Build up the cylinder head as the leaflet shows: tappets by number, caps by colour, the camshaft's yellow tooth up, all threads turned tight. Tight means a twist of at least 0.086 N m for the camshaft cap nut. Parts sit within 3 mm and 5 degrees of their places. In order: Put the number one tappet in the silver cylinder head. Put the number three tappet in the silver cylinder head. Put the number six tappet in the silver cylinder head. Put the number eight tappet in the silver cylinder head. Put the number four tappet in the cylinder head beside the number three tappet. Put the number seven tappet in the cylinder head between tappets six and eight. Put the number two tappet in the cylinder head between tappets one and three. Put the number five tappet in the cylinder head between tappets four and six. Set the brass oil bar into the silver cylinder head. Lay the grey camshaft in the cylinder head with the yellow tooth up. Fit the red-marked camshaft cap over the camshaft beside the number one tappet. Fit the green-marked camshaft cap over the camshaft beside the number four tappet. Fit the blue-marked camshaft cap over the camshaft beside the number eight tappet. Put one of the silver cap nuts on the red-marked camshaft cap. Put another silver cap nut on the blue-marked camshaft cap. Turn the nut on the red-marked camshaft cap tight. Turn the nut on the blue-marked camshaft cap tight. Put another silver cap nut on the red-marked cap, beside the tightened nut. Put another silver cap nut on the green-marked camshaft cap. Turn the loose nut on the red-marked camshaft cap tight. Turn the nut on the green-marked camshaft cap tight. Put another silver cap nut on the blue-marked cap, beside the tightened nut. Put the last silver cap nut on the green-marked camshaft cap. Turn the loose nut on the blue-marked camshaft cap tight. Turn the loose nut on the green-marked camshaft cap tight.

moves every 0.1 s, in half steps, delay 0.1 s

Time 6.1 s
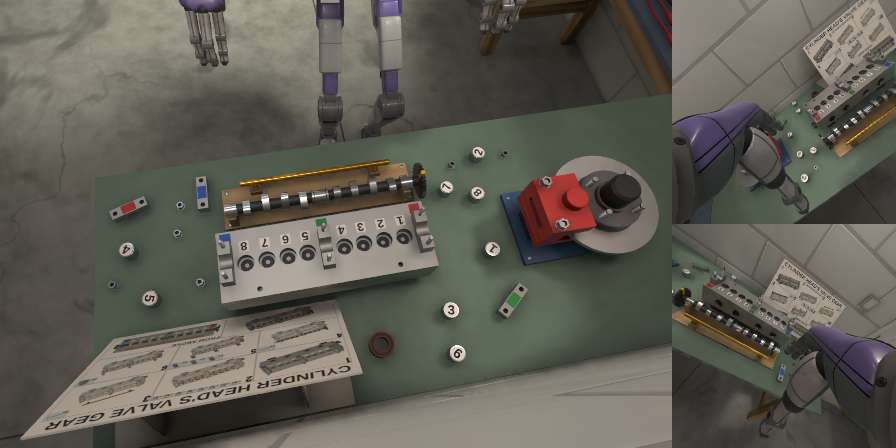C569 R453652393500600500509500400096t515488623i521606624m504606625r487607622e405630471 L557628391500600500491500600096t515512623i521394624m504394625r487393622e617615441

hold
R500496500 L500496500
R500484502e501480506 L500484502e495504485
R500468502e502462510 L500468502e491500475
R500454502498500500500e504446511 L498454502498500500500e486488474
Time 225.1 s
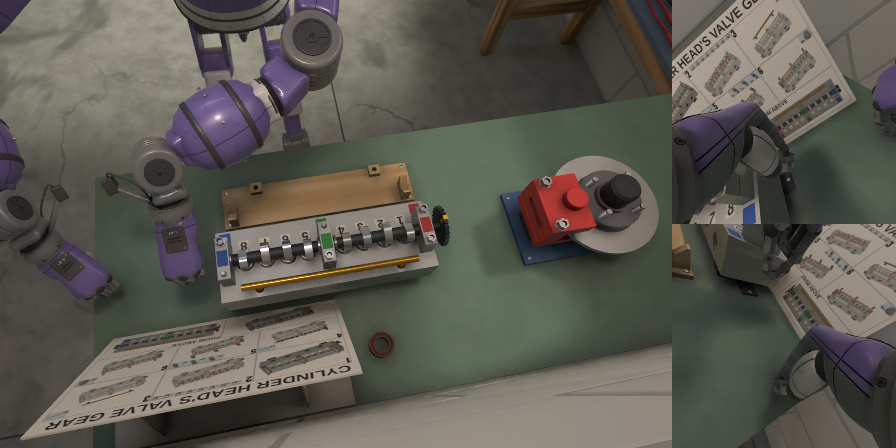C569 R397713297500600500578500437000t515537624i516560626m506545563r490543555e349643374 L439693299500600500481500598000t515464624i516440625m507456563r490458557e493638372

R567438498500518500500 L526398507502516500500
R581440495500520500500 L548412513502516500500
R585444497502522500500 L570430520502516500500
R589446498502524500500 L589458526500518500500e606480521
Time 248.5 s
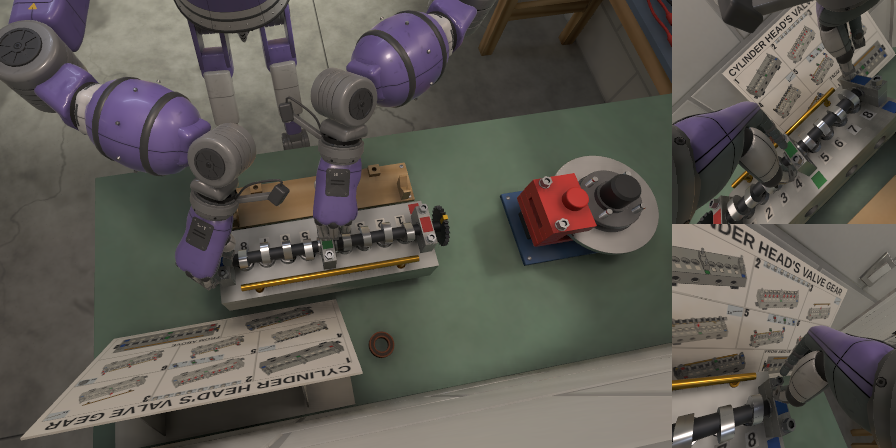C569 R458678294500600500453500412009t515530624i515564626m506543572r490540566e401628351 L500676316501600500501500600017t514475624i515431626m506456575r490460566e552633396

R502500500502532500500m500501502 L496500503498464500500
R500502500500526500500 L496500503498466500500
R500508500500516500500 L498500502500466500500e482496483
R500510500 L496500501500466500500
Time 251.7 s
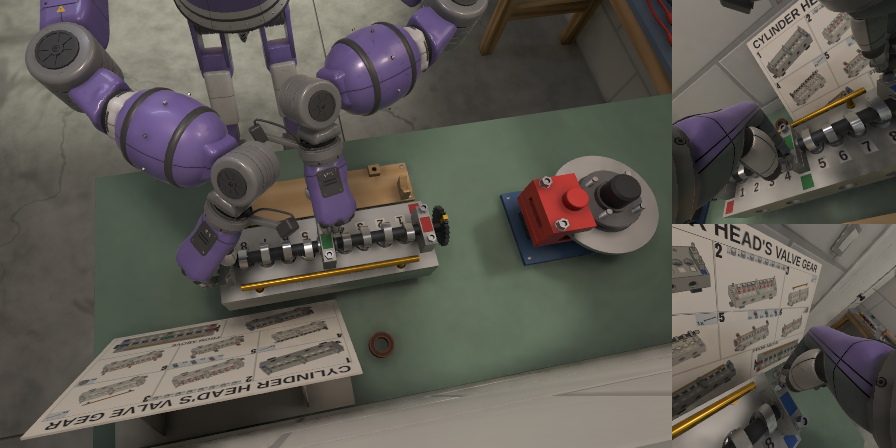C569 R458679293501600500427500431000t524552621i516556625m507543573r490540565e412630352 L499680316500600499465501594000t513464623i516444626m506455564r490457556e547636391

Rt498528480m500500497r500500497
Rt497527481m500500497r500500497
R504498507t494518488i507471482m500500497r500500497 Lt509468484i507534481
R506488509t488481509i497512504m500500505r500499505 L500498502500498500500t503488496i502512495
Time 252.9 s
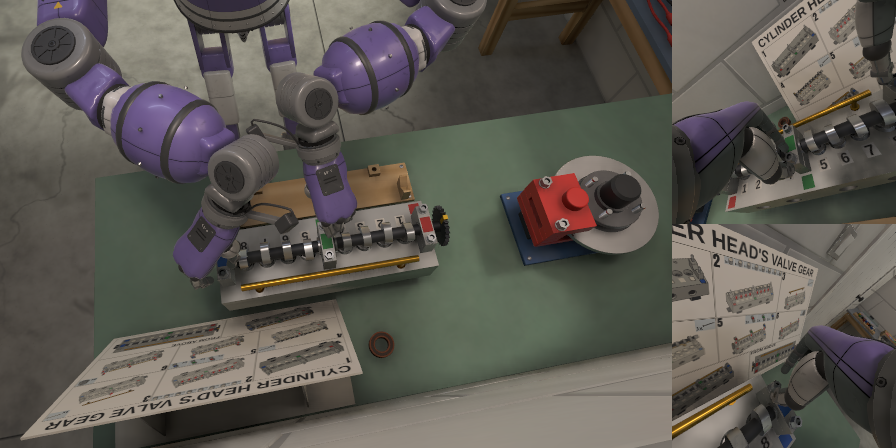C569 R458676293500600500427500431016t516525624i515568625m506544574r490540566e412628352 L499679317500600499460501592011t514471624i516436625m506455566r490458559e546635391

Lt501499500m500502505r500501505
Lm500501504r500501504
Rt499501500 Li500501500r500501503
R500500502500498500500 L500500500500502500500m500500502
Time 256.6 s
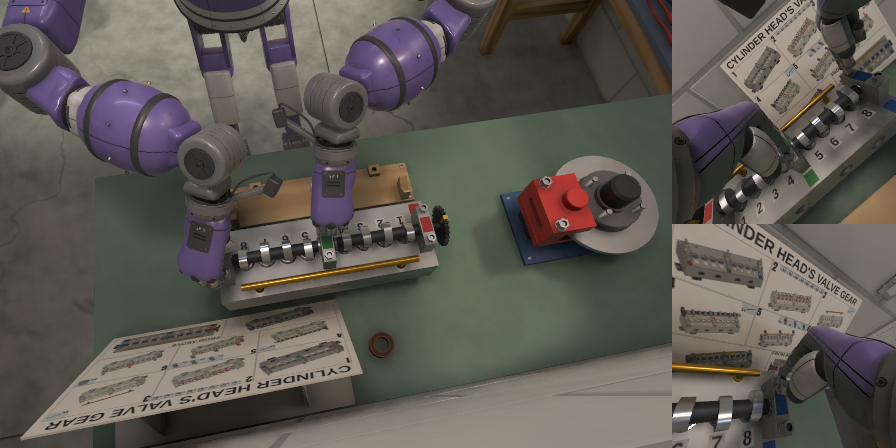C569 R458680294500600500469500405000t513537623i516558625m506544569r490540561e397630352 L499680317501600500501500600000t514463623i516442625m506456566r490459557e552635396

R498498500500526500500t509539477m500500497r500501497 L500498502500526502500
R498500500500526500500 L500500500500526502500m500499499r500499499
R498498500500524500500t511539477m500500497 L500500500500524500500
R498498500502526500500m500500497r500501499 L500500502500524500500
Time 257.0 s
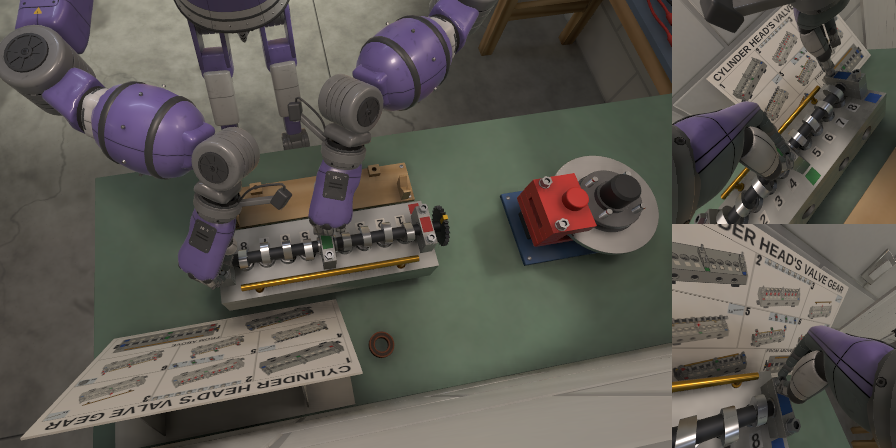C569 R458680294500600499452499412000t511538623i516558625m506544566r490541557e403631352 L499680317500600500519500598000t515463623i516442625m507456564r490458556e553634398

R498500500502526500500e527494501 L500500502502524500500
R498500500500526500500 L500500502502518500500
R498498502500524502500t512539476m500501499r499501499 L498500500500512500500
R498498502500524502500 L498500502500506500500
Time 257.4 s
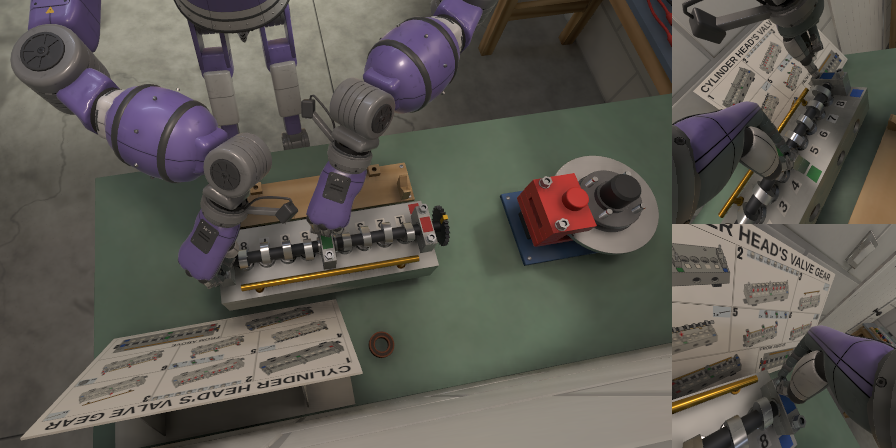C569 R458680294500600500437500422000t511538623i517558625m506544563r490542556e408630352 L499680317500600500535500594000t515463623i516442625m507455563r490457556e554634398

R498498502500522500500
R496498503500514500500
Rt514539476
hold
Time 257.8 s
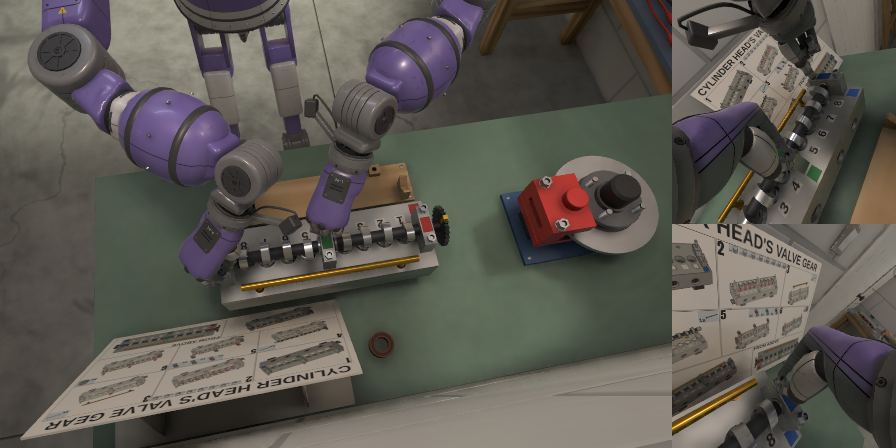C569 R458680294500600499427500432000t511538623i517558625m506545562r489543556e413630352 L499680317500600500537500593000t515463623i516442625m507455563r490457556e554634399

hold
hold
hold
hold
hold
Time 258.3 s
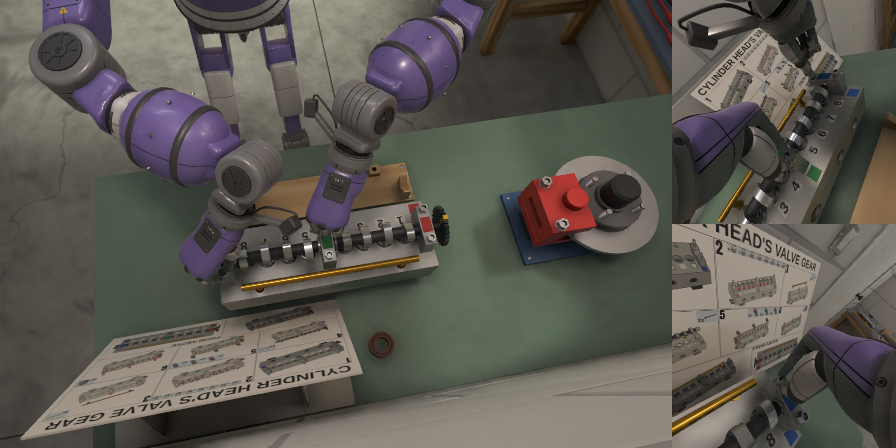C569 R458680294500600499427499432000t512538623i517558625m506545562r489543556e413630352 L499680317500600500537500593000t514463623i516442625m507455563r490457556e554634399

Rt514539476i509459474
hold
Lt508462478
hold
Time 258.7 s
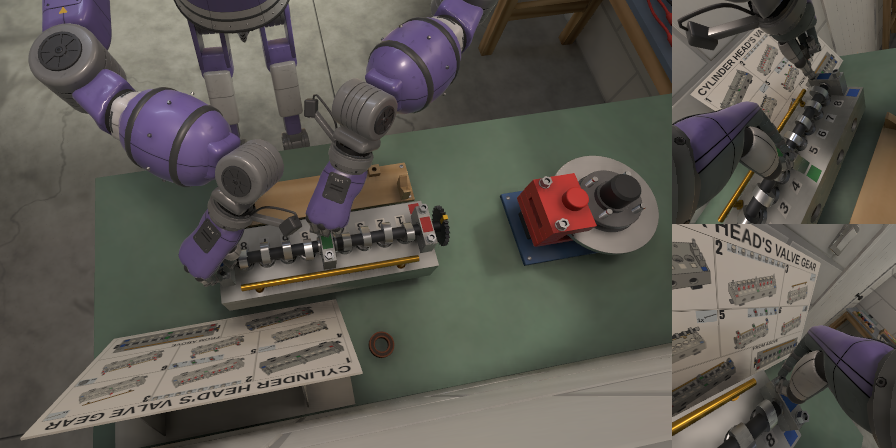C569 R458680294500600500427499432000t513537623i516558625m506545562r489543556e413630352 L499680317500600500537500593000t514463623i516442625m507455563r490457556e554634399

hold
L500498502500510500500
L500498500500520500500
L498500500500518500500
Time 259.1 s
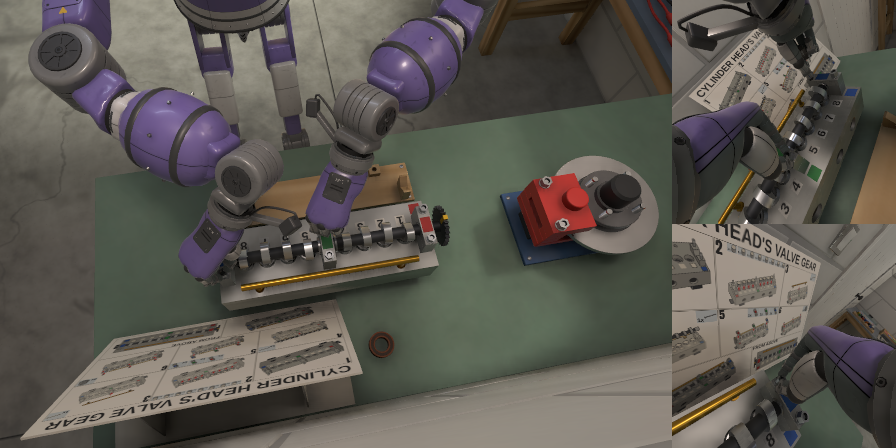C569 R458680294500600500427499432000t514537623i516558625m506545562r489543556e413630352 L499680317500600500541500591000t515463623i516442625m507455563r490457556e554634399

Rt514540475 L498500502
hold
hold
hold
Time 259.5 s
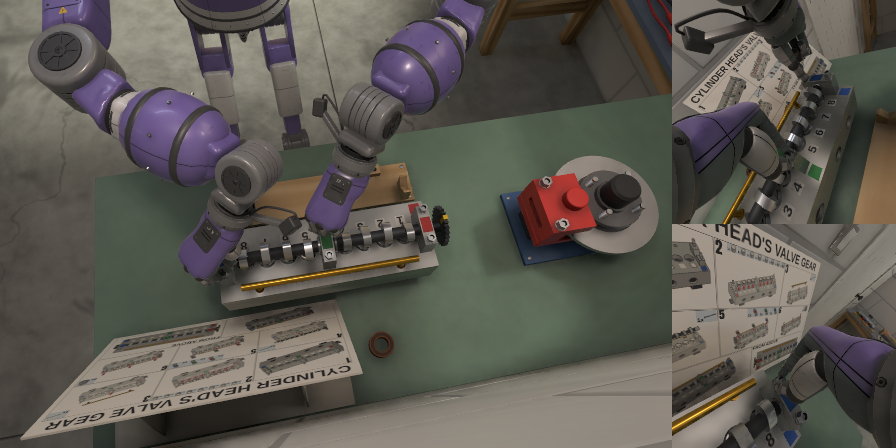C569 R458680294500600500427499432000t515537623i516558625m506545562r489543556e413630352 L499680316500600500546500589000t516463623i516442625m507455563r490457556e554634399

R500500500
Rt497528482i509459473
Rt492508496i508466477 L498498502
hold
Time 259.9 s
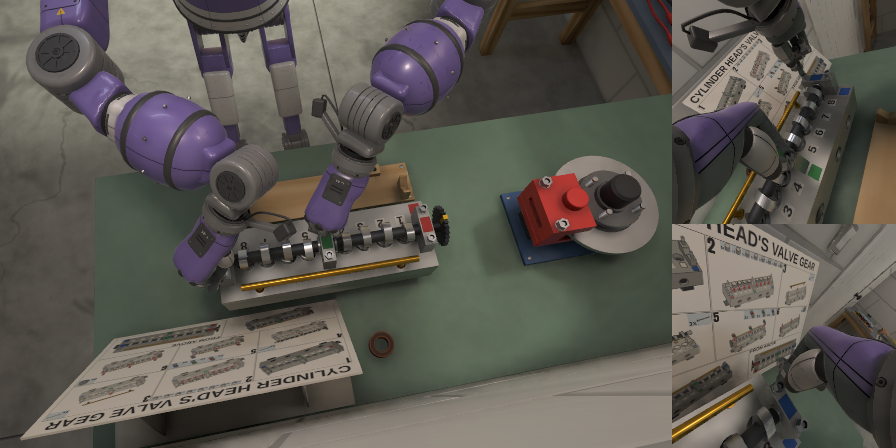C569 R456680293499600499426499433000t529565609i517549622m506545562r489543556e412630352 L499680316500600500546500589000t515463623i516442625m507455563r490457556e554634399

R513496514
Rt492507496
Ri508466476
R501498504500500500500 L501498504
Rt492505497i507467475
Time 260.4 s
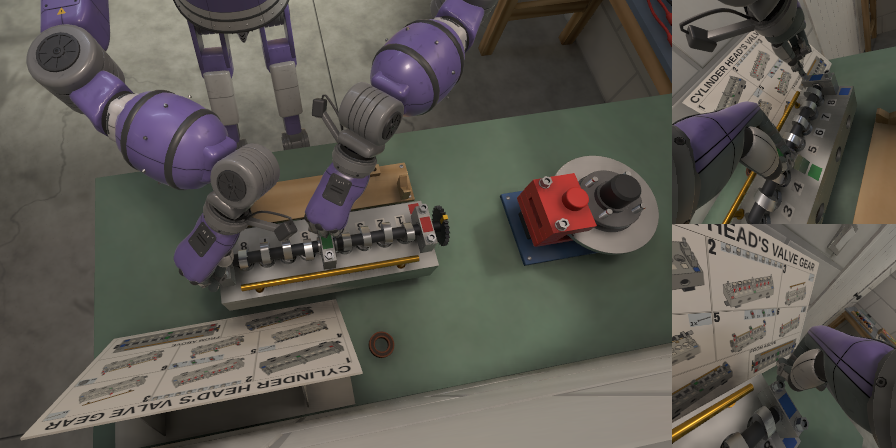C569 R456680293499600499426499433000t529565610i517550623m506545562r489543556e412630352 L499680316500600500546500589000t516463623i516442625m507455563r490457556e554634399

Rt492505497
Rt493506497i506472477
Rt493505498i505473478
Rt492501501i502480484m500501499r500501498
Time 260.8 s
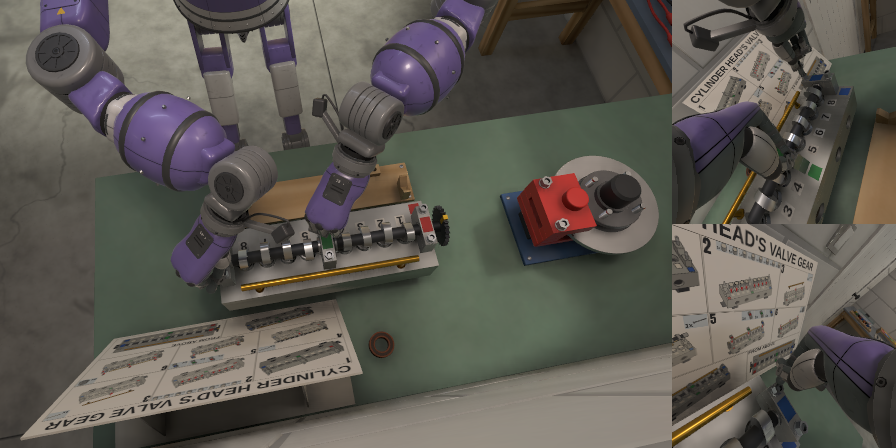C569 R455680292499600499425498434000t530564611i518544620m506545562r489543556e412630352 L499680316500600500546500589000t516463623i516442625m507455563r490457556e554634399

R510494508t491495506i500486489m500501497 Lt503479492i504524490
R510482508t490488509i498492493r500501498 L500498502500498500500t500501500i500501500
R508478507t492487509i498496495m500500499r501500500 L500500502500496500500i499499500
R503484504t488478512i493508500m500499505r501498504 L500500502500496500500t500501500i499499500
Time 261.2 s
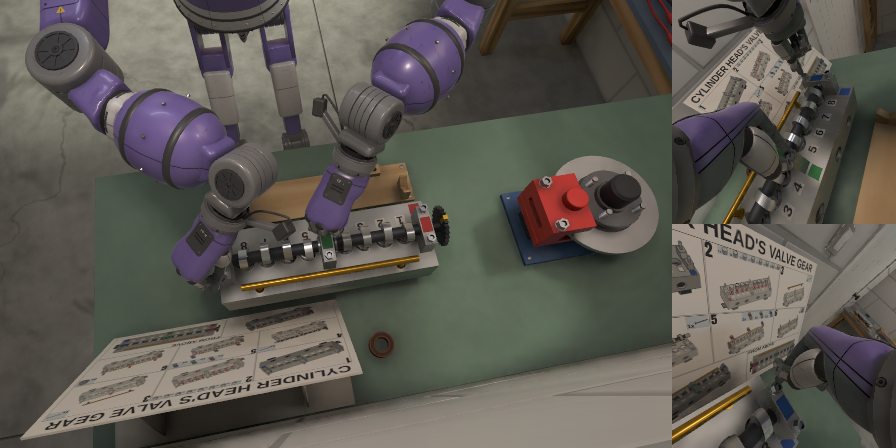C569 R456678293499600499426499433000t535561613i521544618m506546560r489544554e412629352 L499680317500600500546500589001t515464624i517441626m507455563r490457556e554634399

Rt486470512i491524504m500498509r500498507 L500500502500496500500t501502500i500499499
Rt490466510i492529505m500498509r500497510 L502498500500494500500t500503500i500499499
Ri493522503r500498508 L502494500t500505500i499497499m500500502r500501504
Rt496490500r500499505 L500490500m500501507r500503506
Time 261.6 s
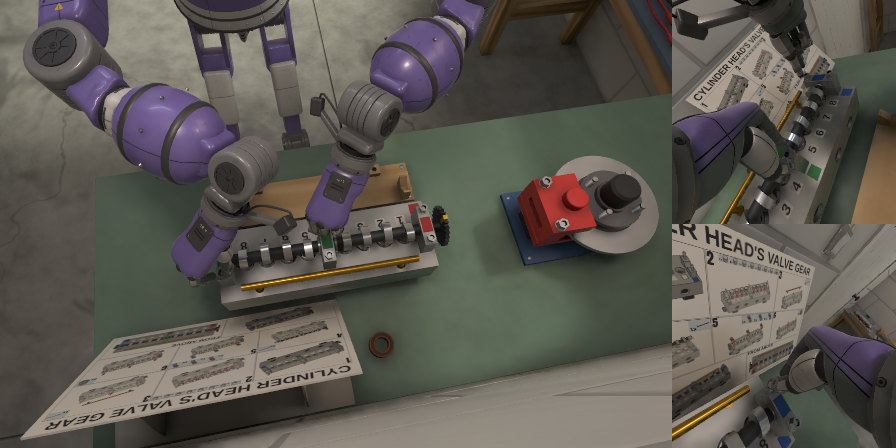C569 R456676293499600499426499433007t523531627i516563621m506544568r490541561e412629352 L499680317500600500543500590005t516466624i516438626m507455563r490457556e554634399

Rt497498499i497501501m500500505 L500490500t500503501m500500505r500502508
Rt497501498 L500496500t500501501i500501500m500500503
Ri498497501 Li500501500m500500502r500500504
Rt498501499
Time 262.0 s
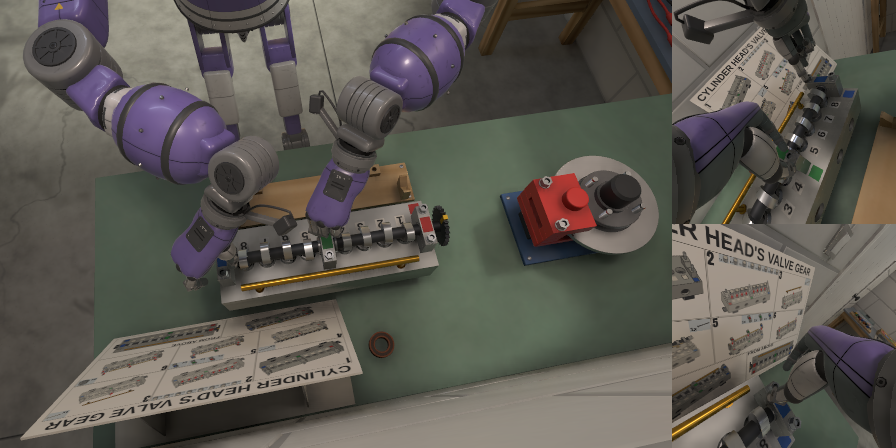C569 R456676293499600499426499433020t519523627i514573623m506543573r490540566e412629352 L499678317500600499542501591010t515470624i515435625m507456569r490460564e554634399

Rt498501499 Lm500500502
R502500500500496500500 L500500500500490500500m500500502r500500501
R504500501500486500500t499501499 L500500500500476500500m499500502
R505500503500480500500 L498500500500464500500m499500502
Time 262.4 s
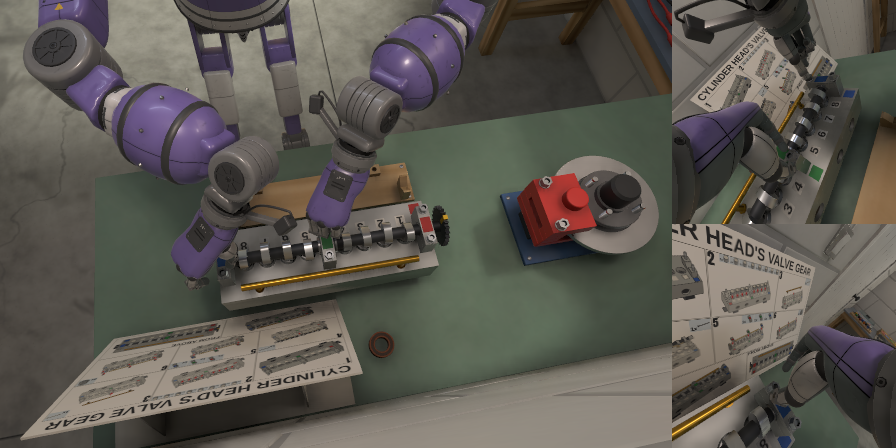C569 R457676293499600499426499432018t516524626i514571623m507543574r490540566e412629352 L499678317500600499540501592009t515470624i515436625m507456571r490460566e554634399

R505500505502478500500 L498500500500462500500m500500502
R505506503502482500500 L498500500500460500500m500500502
R504520501t499501500 L500500500500460500500
R502524502 L500500498502460500500
